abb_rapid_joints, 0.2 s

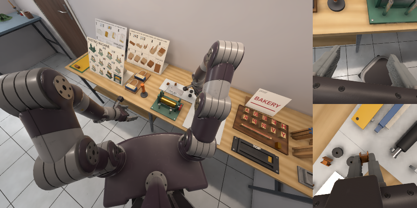R joints 21 39 2 113 -45 22 98, 433 -392 87, 6 -31 -95, -98 -22 1, 17. L joints 10 -5 43 133 105 35 15, 326 109 131, 36 -50 -79, -80 -60 1, 94. Torso joints 692. Base. Camera 9 -11 744, 50 -7 -86, -15 -99 0
T_ROB_R: MoveAbsJ [20.6,39.3,1.7,112.8,-44.5,22.3,97.9], vmax, fine, tool0;
T_ROB_R: g_MoveTo 17.0;
T_ROB_L: MoveAbsJ [9.9,-4.9,42.8,133.5,105.3,34.9,14.6], vmax, fine, tool0;
T_ROB_L: g_MoveTo 94.0;
Set_torso [692.3];
Set_base [0.0,0.0,0.0];

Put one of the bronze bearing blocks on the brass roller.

T_ROB_R: MoveAbsJ [18.0,31.1,0.3,120.7,-38.8,21.5,85.6], vmax, fine, tool0;
T_ROB_R: g_MoveTo 0.3;
Set_base [0.0,0.1,0.0];
